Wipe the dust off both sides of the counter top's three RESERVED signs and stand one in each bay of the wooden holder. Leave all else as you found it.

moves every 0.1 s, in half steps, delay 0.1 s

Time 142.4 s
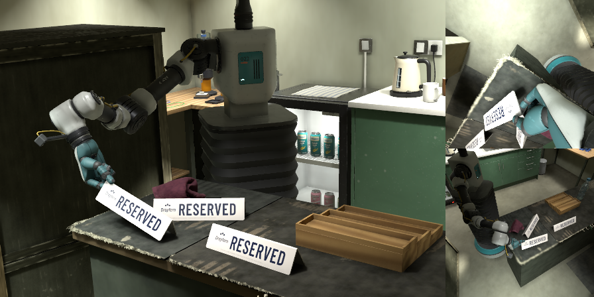C514 R422615635575528440487595529000t515536624i517553625m506544566r490540559l479540553e421591733

R498430510479504476500t503518493i503482492m500500497r500501497l500501498
R498432510479504476500t503520492i502482492m500501498
R499442508480504481500t504525490i504479490m500501498r499501498l500501499
R501466507487502488500t505528487i505475487m500501499
Rt505532484i506471483r500502499
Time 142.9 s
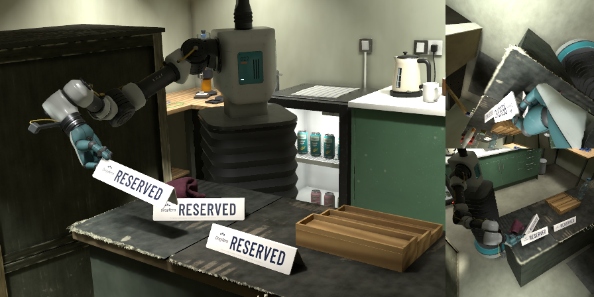C514 R422601637576506435504599514000t515536624i517552625m506545563r490542556l478542551e411586742

Rt506535482i507468480
R504496502t506538479i508465477r500501500
hold
B502502501
B509510506
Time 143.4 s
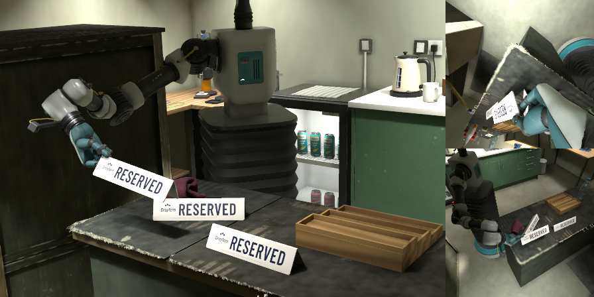C514 R422600637576506435505599514000t515537624i517552625m506545563r490543556l478542551e411586742

B518521513
R510496497500500500500 B528532519
R518498492 B535539524
B540546528
B542549530
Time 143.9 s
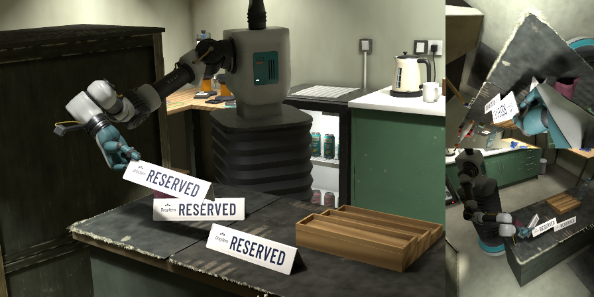C514 R458600617581506442504599514000t515537624i517552625m506545563r490543556l478542551e434586724

B541548529
B539545527
B534539524
B527531519
B517520513
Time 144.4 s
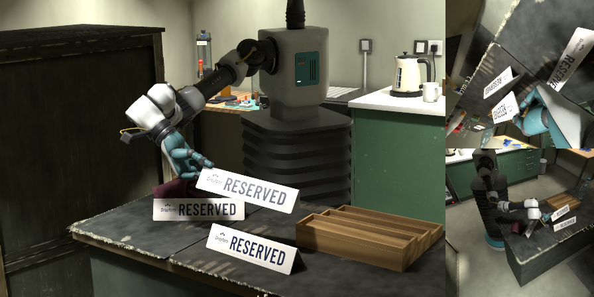C514 R495600601585506448502599515000t515537624i517552625m506545563r490543556l478542551e466586704

B508509506
hold
hold
hold
hold
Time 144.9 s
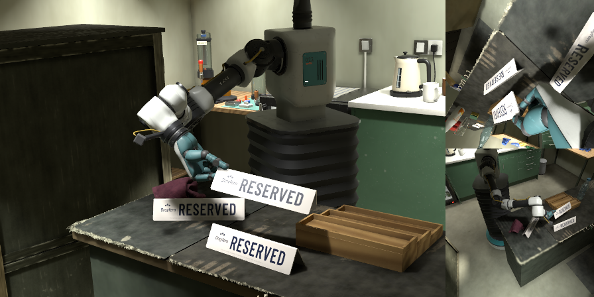C514 R496601601586505449503599515000t515537624i517552625m506545563r490543556l478542551e469586702

hold
R511494500
hold
hold
hold
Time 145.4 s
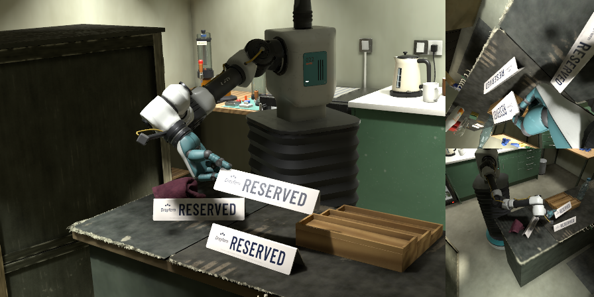C514 R499600600586506449502599515000t515537624i517552625m506545563r490543556l478542551e470586702

hold
R529496499501504498500
R556496495502506494500
R584498489502508490500
R594496487502512490500
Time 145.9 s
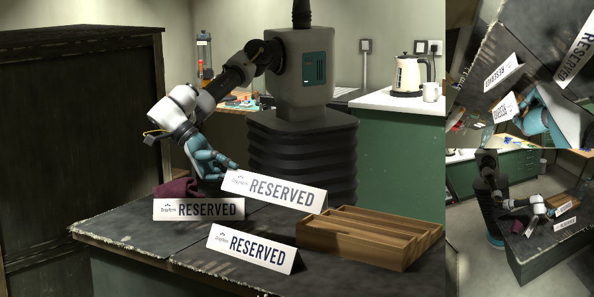C514 R510600598584503446507598516000t515537624i517552625m506545563r490543556l478542551e472589701

R604498484505514489500
R606496483505514489500
R609496482503512488500
R608496484503512488500
R603496486504514491500
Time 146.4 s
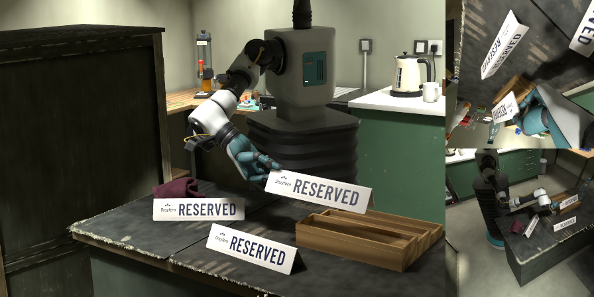C514 R533600594578498437517597518000t515537624i517552625m506545563r490543556l478542551e488601697

R596496488507512494500
R570494492511510505500
R541492495514506512500
R515492500515502517500
R506492502513500516500
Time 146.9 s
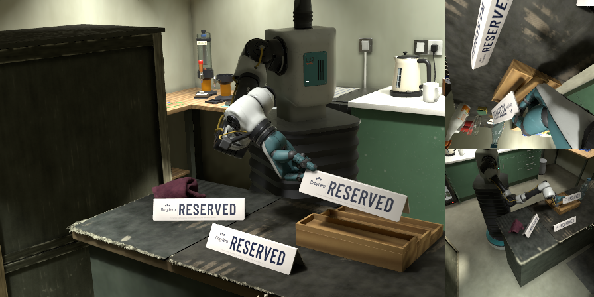C514 R548600591573508432514595526000t515537624i517552625m506545563r490543556l478542551e505604691

R500494504509500510500
hold
hold
Rt507538478i508466478
hold
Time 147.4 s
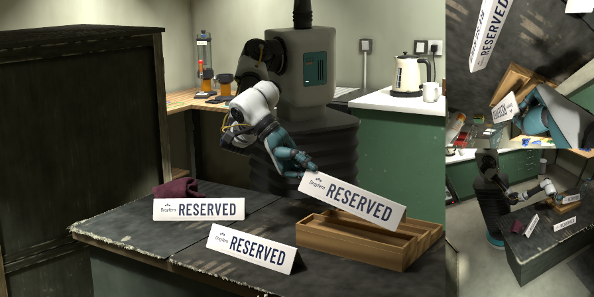C514 R548600591572514433509595530000t515537624i517552625m506545563r490543556l478542551e508602690

R504502500499500502500
R509512495500502504500
R510522496
R507524499501500503500
R501524503
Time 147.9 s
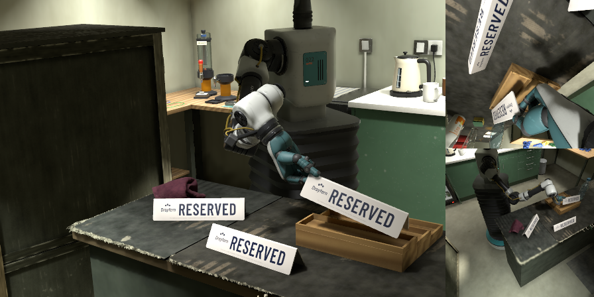C514 R549605590572517432507595531000t515537623i517552625m506545563r490543556l478542551e511603690

R500524504
R500524504500498504500t503520492i504481491
R502522501501496513500t501500500i500499500
R503520499502492520500t500498500i500502500
R503520497503490523500t500496500i500504500
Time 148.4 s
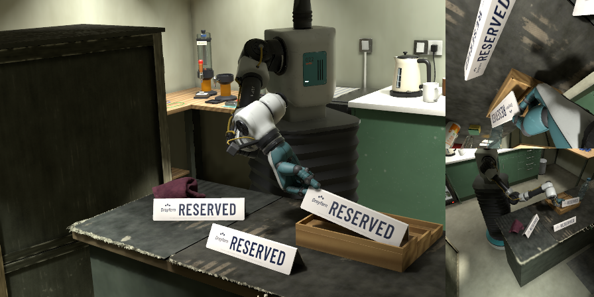C514 R549612590572523435499595532000t515535624i516554626m506545563r490543556l478542551e514604689

R505518498503490523500t500500499i500501499
R503516499503492523500t500498500i500502500
R504514500503492523500t500491500i499513500m500498503r500498503l501498502
R504512500503492523500t500491501i498516500m500498505r500497504l500499503
R507510499503490523500i498516499m500499507r500498506l501498506
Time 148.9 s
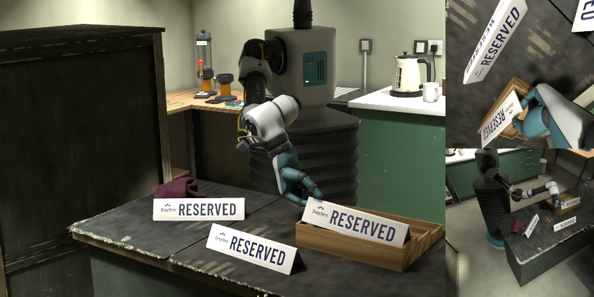C514 R550618589571540442476591534014t515527624i515568625m506543567r490541559l478541553e522600686

R507510499503490523500i499510499l500499504
R507504499503492523500m500501506
R507502499503492523500i500497501r500500502l500500502
R506498500503494519500i501494501m500500503r500500502
R506496502500496511500r500500502
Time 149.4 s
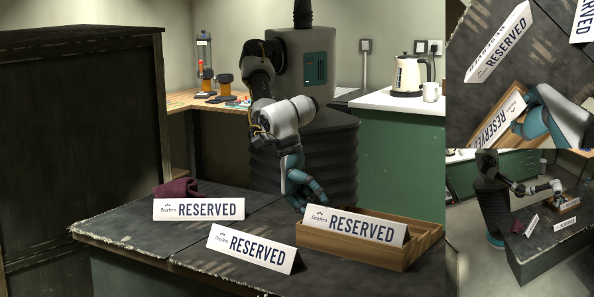C514 R551620588567554448458584534018t515525624i515572625m506544573r490540564l478540558e531594683

Ri500496500m500500501r500500502l500500501
Rr500500502
hold
R498496504l501500501
R488496513
R475494524
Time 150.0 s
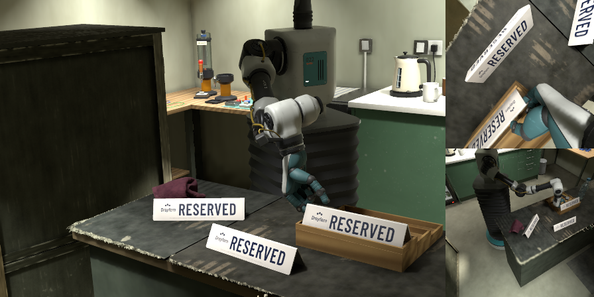C514 R550620589566554448457584533016t515525624i515568625m506543574r490540566l479540559e530595683

R466488531
R466478531
R475456524
R487436516
R497430507
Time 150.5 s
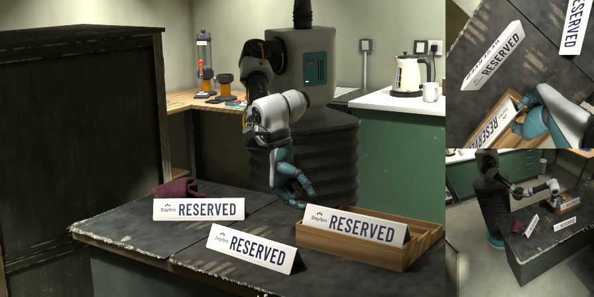C514 R543614594566554448457584533016t515525624i515568625m506543574r490540566l479540560e524598685

R503442503
R504464502
hold
hold
hold
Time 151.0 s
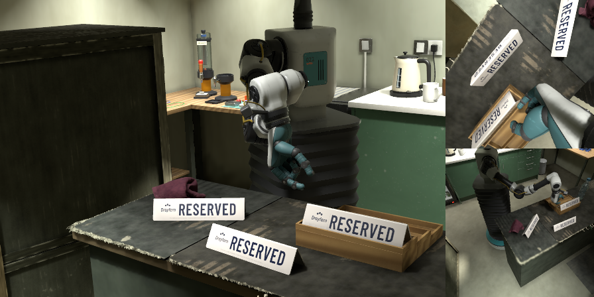C514 R543605594566554448457584533016t515525624i515568625m506543574r490540566l479540560e524595683

R472496504i500501500
R444498505502502501500t500499500
R411500507
R395500509502504501500t500498500i500502500
R384500509
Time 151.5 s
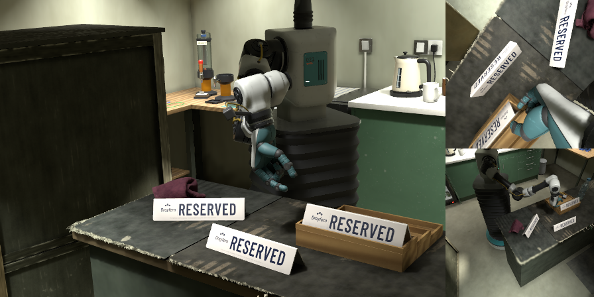C514 R527606595565555448457583535018t515524624i515570625m506544574r490540566l479540560e513594683

R384500509501504503500t500498500i500502500
R387500507
R388502508501504503500t500498500i500502500
R393508508i500501500
R399516508501504503500i500501500
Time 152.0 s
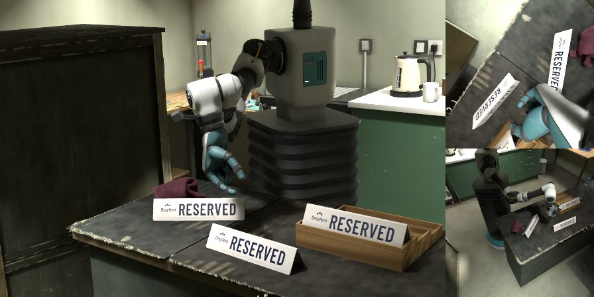C514 R499608595563557447457582537021t515522624i515572625m506544574r490540566l479540560e495589686

R426536506
R454554507
R481562505
R494556504
R503534503
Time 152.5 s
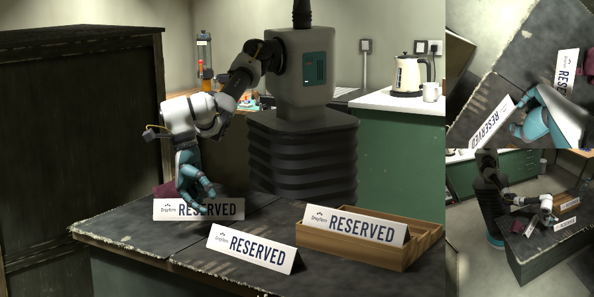C514 R487621596562557446457582538022t515521624i515573625m506544574r490540566l479540560e490591689

hold
hold
R500496504
hold
R504510502
R509530499
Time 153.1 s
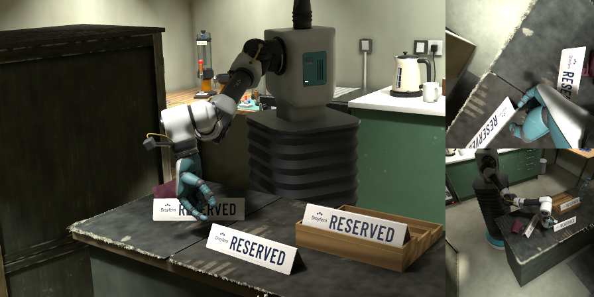C514 R487623595562557446457582538022t515521624i515573625m506544574r490540566l479540560e490591690

R518542494
R526536485
R531518478
R534506475
R527494481499502497500t500505500i500495500
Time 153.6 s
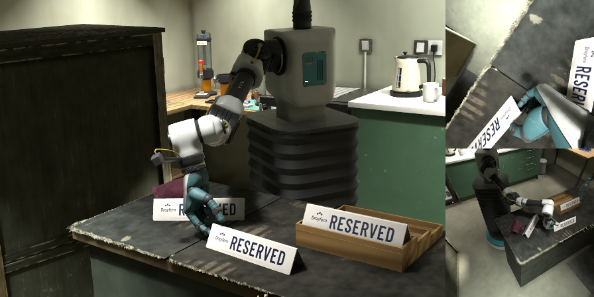C514 R493631591562557446457582538022t515521624i515573625m506544574r490540566l479540560e498591686

R512482492497502490500
R498468504495502485500
R492462510495500485500t500504500i500495500
R496460509496500483500t500504500i500495500
R498460506496500483500i500495500
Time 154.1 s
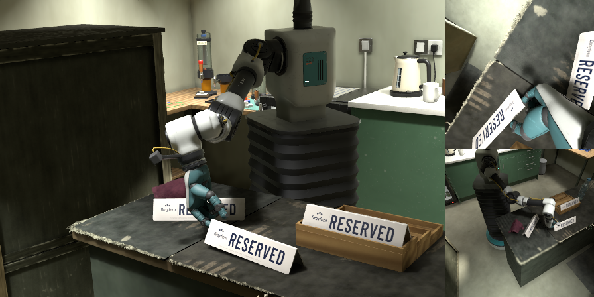C514 R494624590568547444468588536011t515528624i515566626m506544574r490540566l479540560e495588686

R500462504496502483500t500504500i500494500
R500468506496502483500t500504500i500494500
R499478508496502483500i501494500
R497486507494500482500t500504500i501493500
R498492506495500487500t500504500i501493500
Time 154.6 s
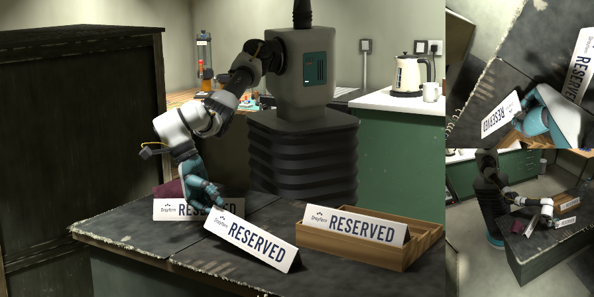C514 R493619590573535442482593533002t515534624i516558626m506544574r490540566l479540560e490587687

Rt500504500i501493499
Rt500504500i501494499
R505494504500500500500t500508497i501489496r500500499
Rt502523490i504475488m500500497r500500497l500500498
Rt505536481i508463478
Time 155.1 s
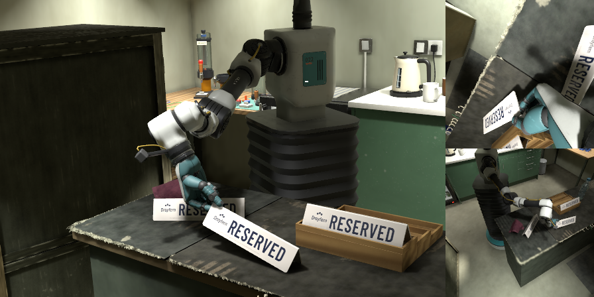C514 R493618590574534442483593532000t515536624i517552625m506544573r490540565l479540558e489587688

R502496505t506539478i509463476m500500497r500500497l501500497
R502494505i508463476m500500497r500500497
R500478506494502493500m500500497r500500497l501500498
R499456508486504486500t506537479m500500497r500500497l500500498
R495438511481504479500i509462475m500500497r500500497l500500498
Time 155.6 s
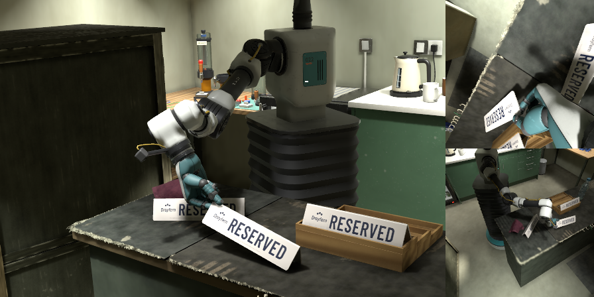C514 R493615590574528439488595529000t515538623i517553625m506544569r490540561l479540555e485588690

R497430512478504476500
R497434512479504476500m500500497r500501497l500501498
R500444511482502480500
R501464507487502488500m500500497l500501498
hold
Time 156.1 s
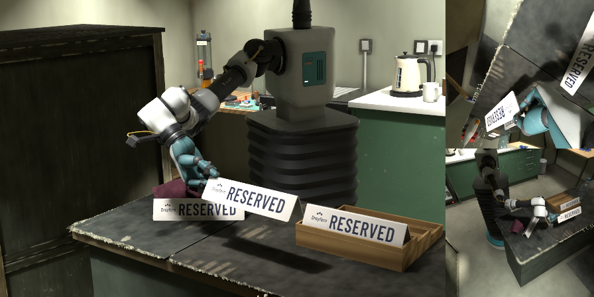C514 R492600591575506434505599514000t515538623i516552625m506544564r490541557l479541552e473586699

Rm500501498r499501499l500501498
hold
hold
Rr500502499 B501504500
B502515501
